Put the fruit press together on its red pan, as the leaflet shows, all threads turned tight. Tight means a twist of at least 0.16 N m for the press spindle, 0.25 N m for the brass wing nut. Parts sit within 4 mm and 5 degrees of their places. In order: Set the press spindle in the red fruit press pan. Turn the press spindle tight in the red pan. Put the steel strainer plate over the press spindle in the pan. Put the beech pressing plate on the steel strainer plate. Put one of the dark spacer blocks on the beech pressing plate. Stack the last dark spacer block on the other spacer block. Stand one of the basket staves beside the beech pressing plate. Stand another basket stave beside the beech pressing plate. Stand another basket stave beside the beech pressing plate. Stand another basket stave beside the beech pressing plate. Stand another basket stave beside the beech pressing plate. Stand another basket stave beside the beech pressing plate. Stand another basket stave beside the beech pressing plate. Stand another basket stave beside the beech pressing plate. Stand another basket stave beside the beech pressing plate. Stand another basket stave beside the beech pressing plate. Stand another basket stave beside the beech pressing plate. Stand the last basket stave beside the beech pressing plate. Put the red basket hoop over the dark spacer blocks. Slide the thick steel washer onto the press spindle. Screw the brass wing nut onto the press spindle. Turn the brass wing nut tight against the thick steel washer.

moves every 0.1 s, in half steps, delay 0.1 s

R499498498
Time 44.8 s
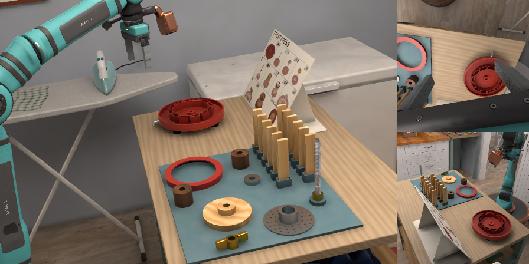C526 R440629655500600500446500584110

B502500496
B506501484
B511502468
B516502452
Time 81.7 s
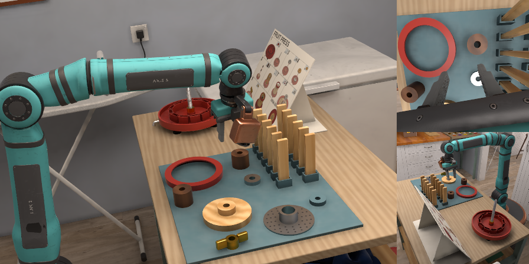C526 R508671588491597523593500537052

R567540350508500503500
R568540349508500503503
R571540350506500504500
R572538352508500503500
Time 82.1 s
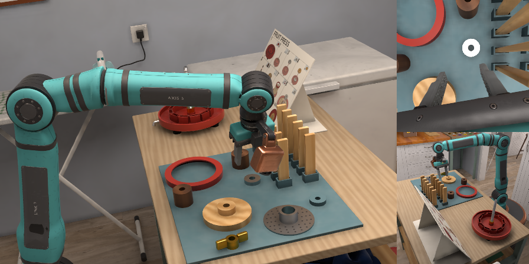C526 R519678564489595528593500537059

R571538355508500503500
R571538361508500503505
R566538370508500503500
R557536393
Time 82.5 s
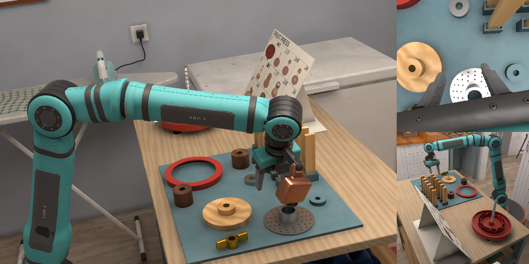C526 R529684543487594532593500537064

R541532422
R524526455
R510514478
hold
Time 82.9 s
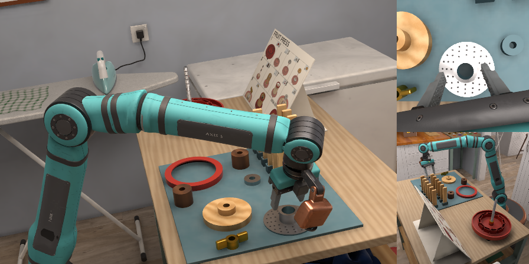C526 R537690528486593535593500537064

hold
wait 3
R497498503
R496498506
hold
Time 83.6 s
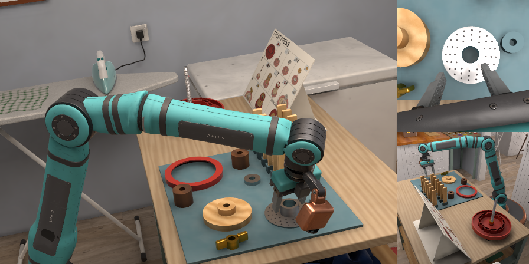C526 R538690527486593535593500537064

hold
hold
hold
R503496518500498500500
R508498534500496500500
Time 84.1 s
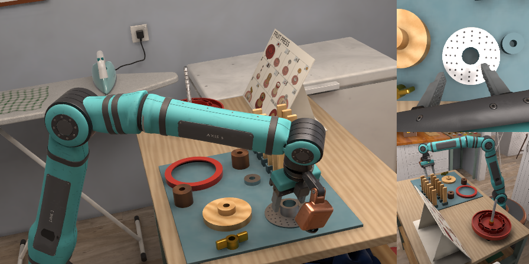C526 R538691528486593535593500537064

R511498545500494500500
R511498545500492500500
R507498532
hold
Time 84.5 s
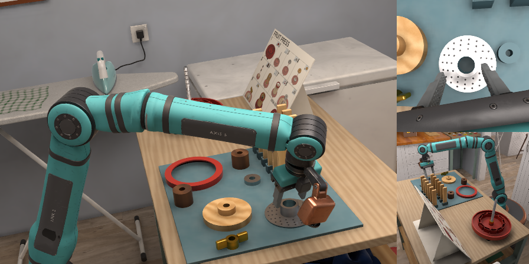C526 R539691533485593534592500540064

hold
hold
hold
R496516502
R496534502500500500497
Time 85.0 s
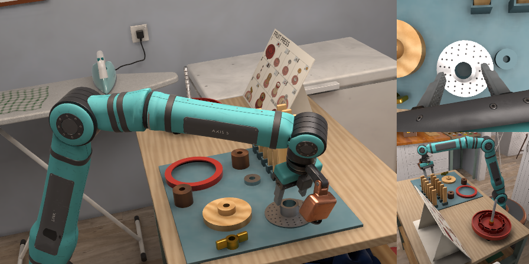C526 R540691535485593534591500541064

R496550502
R498552501
R498538501
R498520501500500500460
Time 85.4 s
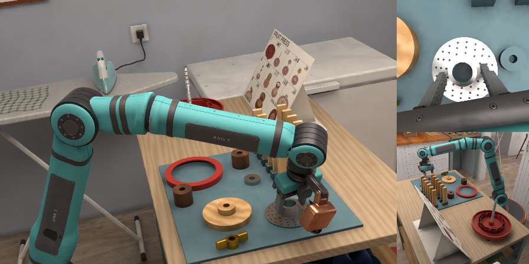C526 R540697535484593534591500541061

R498506501500500500460
R498500501500500500460
R498500501500500500490
R498496501500500500490
R498482501500500500490
R495464504
R486442513
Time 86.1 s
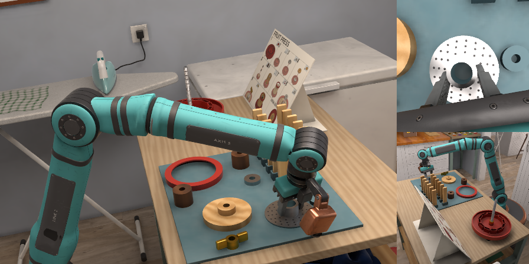C526 R540700535484593534591500541046

R471430528
R445430554
R421436579
R400442601
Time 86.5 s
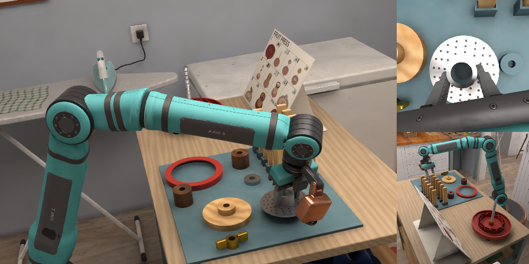C526 R536691538484593534591500541046

R392446613
R391448618500502500500
R393450622
R397450626
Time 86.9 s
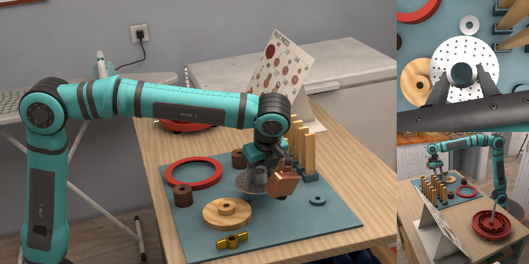C526 R520683555485593534591500541046

R401450629
R407448633
R412448635
R415448638
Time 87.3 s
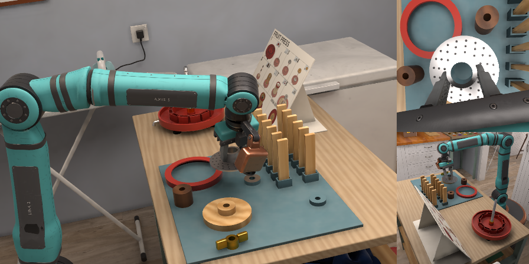C526 R505676575485593534591500540046

R421448640
R426448642
R431448645
R437448648503502501500
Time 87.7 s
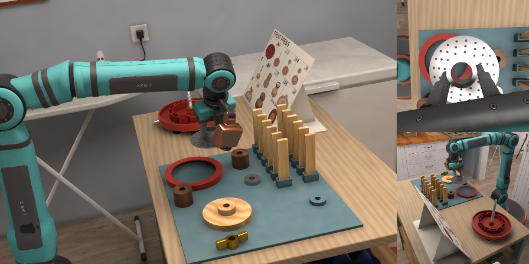C526 R492668598485593534591500540046

R442448651
R448446653
R453448655
R458448657
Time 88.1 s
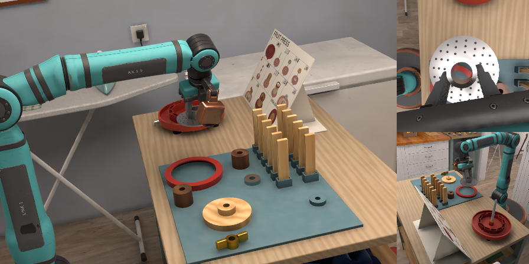C526 R482661621485593534592500540046

R463448657
R468448659
R474448659
R479450661
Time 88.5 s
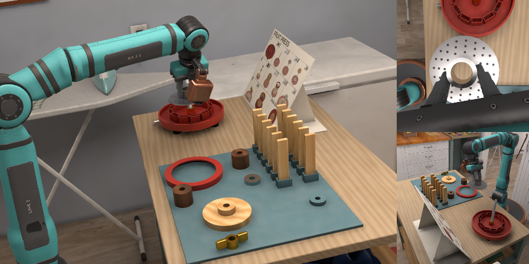C526 R476653646485593534592500540046

R486450660
R491458663502502499500
R495466663
R499476655
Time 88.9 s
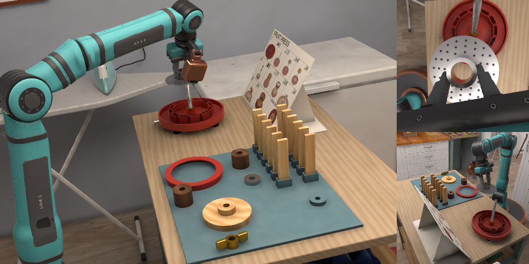C526 R473646672485593534592500539046

R501486641
R502492612
R502494582
R502494547
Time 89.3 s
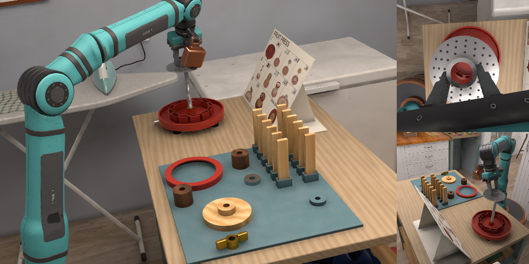C526 R473644695486593534592500539046

R500494522
hold
hold
hold
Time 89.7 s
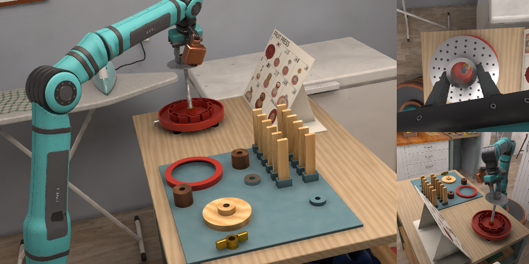C526 R474644701486593534592500539046

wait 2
R498494496
R499494494
hold
R499494494
hold
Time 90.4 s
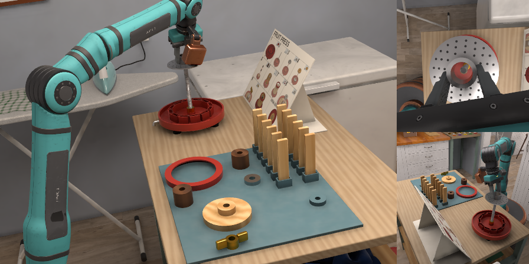C526 R474644701486593535592500539046

hold
R498506496
R498520496
R498538496
R497552497
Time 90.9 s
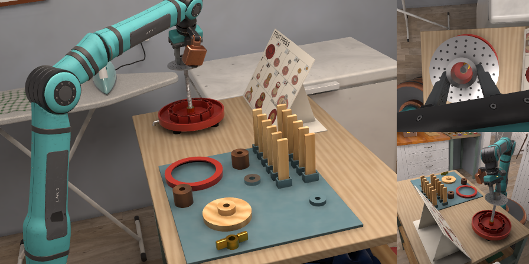C526 R474646701486593535592500539046

R497572497
R497590497
R498604496
R498610496
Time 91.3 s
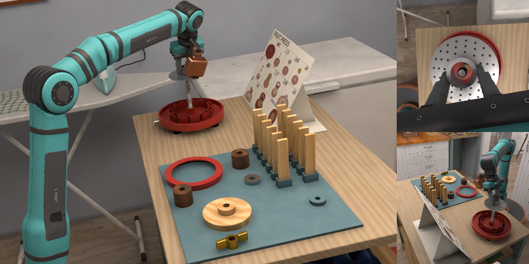C526 R474657701486593535592499539046

R498610496
R498608496
R498592496
R498574496
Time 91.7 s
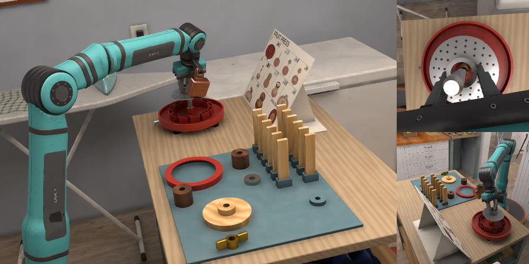C526 R474676701486593535592500539046

R498550496
R498534496
R498526496
R498522496
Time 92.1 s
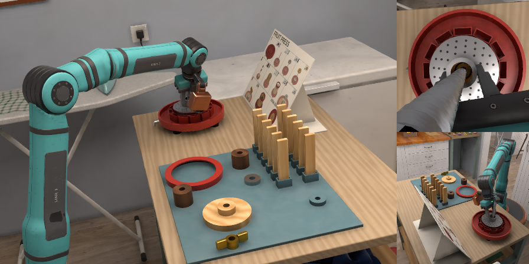C526 R474687701486593535592500539046

R498522496
R497520497
R497520499
R497518499
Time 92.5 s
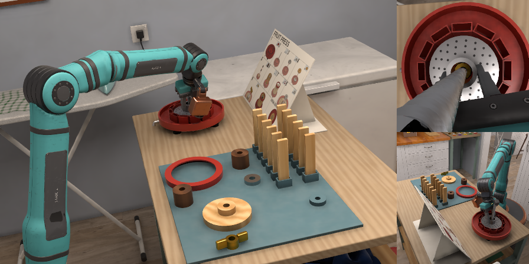C526 R474691701486593535592500539046

R499510498
hold
R498496496
hold
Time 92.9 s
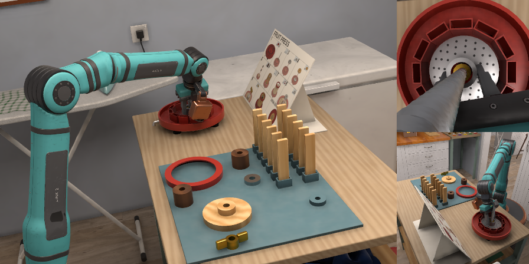C526 R474694701486593535592500539046

hold
R499498498500500500517
hold
R499498498
hold
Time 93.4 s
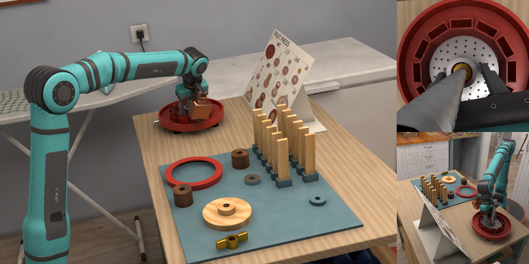C526 R474694701486593535592500539063

R497488499
R497470499
R497444499
R498416496
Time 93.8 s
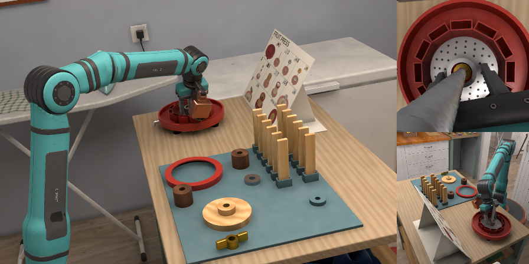C526 R474692701486593534592500539063

R503406486
R511412469
R522428439
R532442406
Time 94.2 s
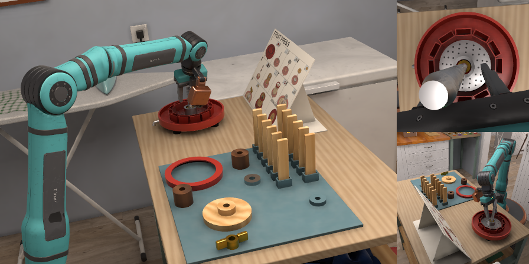C526 R475679699486593535592500539063

R534460375
R531480352501500502500
R526500341
R522512336
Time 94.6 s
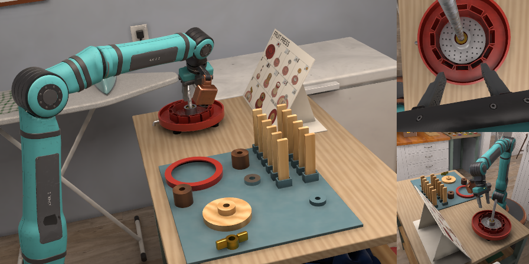C526 R480673679485593535592500539063

R518516334500500500500
R518518332
R518518332
R520518333500498500500
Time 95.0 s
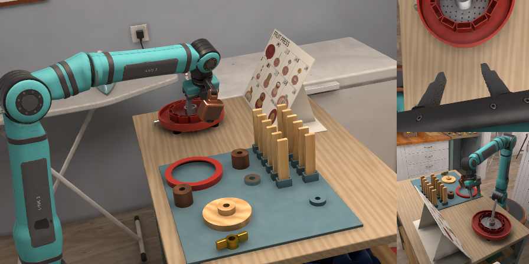C526 R484676653485592536592500539063

R520518333
R520518333
R520518333500500500500
R518518334
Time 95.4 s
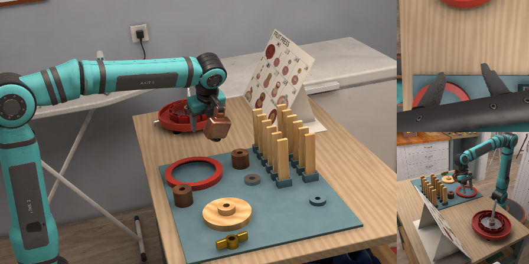C526 R487679627484592536592500539063

R520518333
R518518334
R520518333
R520518333500500500500
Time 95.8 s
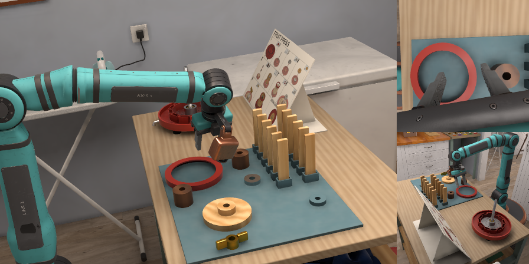C526 R491682600484592537592500539063

R520518333
R520520333
R520520333498498501500
R520520333
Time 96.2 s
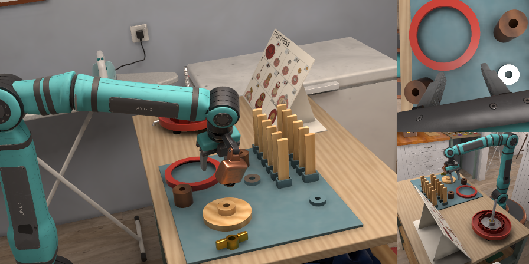C526 R494685574484591538592500539063

R521518339
R518516349500500500500
R515514372
R511510402
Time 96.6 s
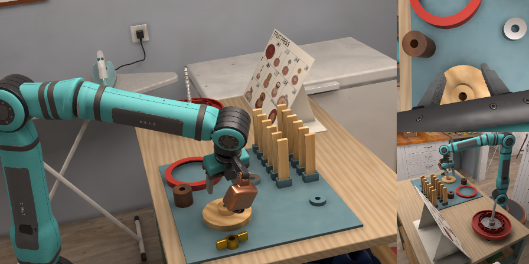C526 R497688548484591538592500540063

R506506437
R504502468
hold
hold
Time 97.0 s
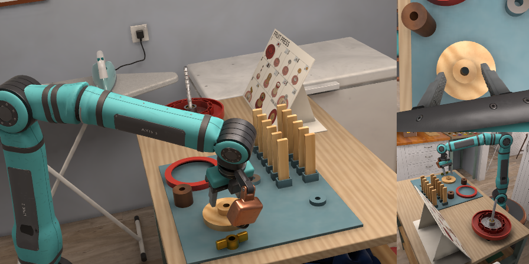C526 R499689538484591538592500540063

hold
R498498501
hold
R499498503
R497500503
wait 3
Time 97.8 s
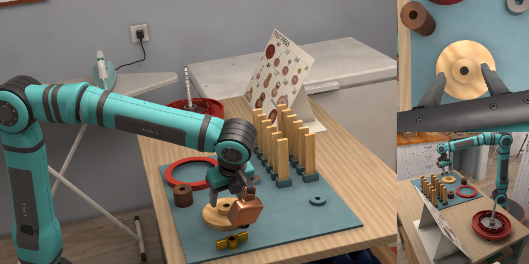C526 R499690538484591538592500540063

R499510503
R499524503500500500497
R501536502
R501536502
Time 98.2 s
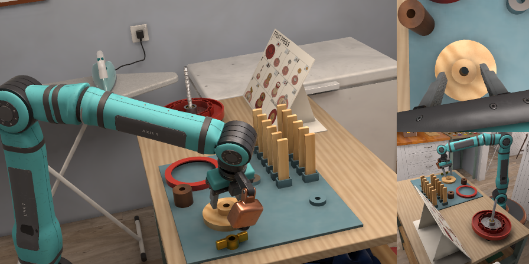C526 R499692538484591538592500540060

R498526501
R498514501500500500460
R498504501500500500460
R498500501500498500490
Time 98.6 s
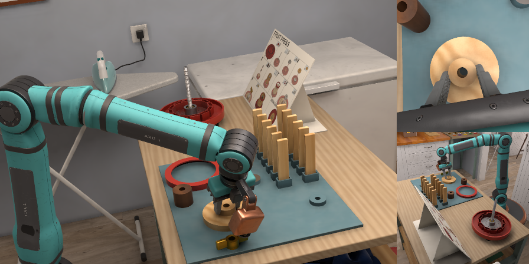C526 R499696538484591538592500540046

R498500501500500500490
R499498503500500500490
R498484510
R494468522
R490448552
R484436585
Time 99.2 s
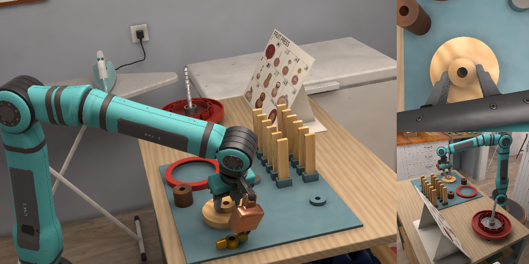C526 R499694540483591538592500540046

R480432617
R478430638
R476432649500500500500
R474434654
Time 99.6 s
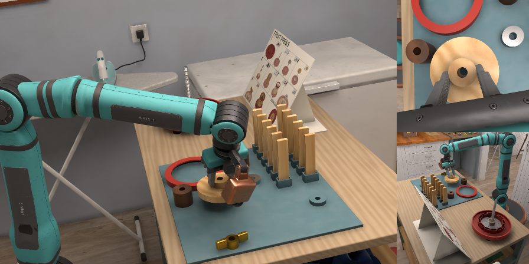C526 R496684558484591537592500540046

R475438656
R473440657
R475440656
R475440656
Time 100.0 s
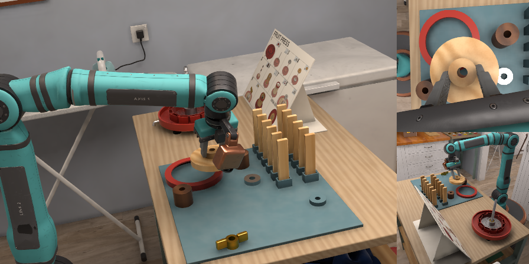C526 R492674582484592536592501540046

R473440657
R473442657
R473442657
R473442657
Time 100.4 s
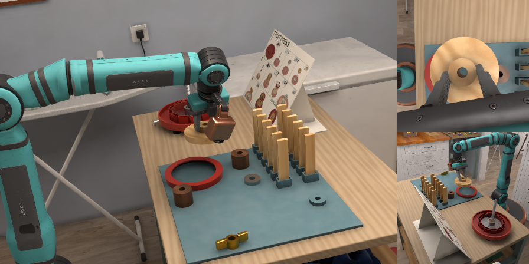C526 R488666607484592536592501540046

R475442656
R475440656
R475442656
R473442657
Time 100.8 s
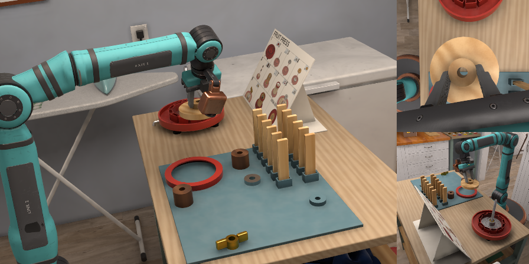C526 R485657632484592536592501540046

R473442657
R475442656
R475442656
R476446658502502499500
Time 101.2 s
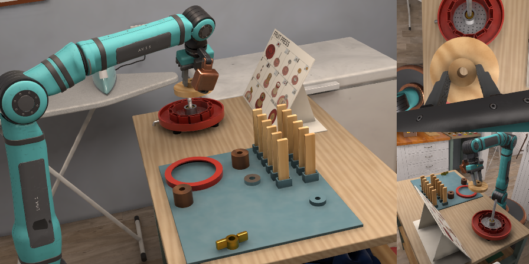C526 R481648657484592536592500540046

R474450659
R474458659
R475472650
R478484638
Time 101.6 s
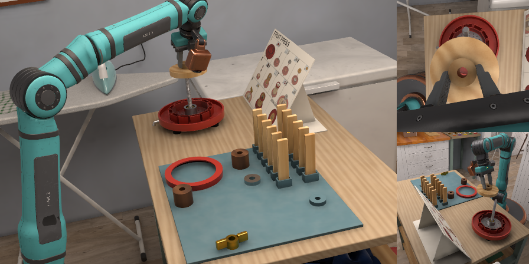C526 R477641683485592536592500539046

R483496607
R487502577
R492504543
hold
